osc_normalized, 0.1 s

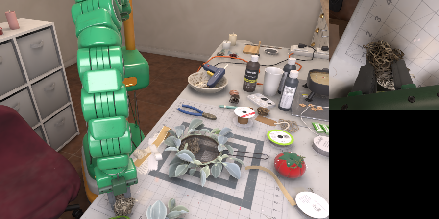R 784 -103 18, -1 0 -100, 0 100 0, 28. Camera 1247 -147 595, -79 29 -54, 35 93 -1

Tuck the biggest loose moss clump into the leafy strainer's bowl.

[-0.002, 0.004, 0.036, 0.007, -0.002, 0.034, 0.42]
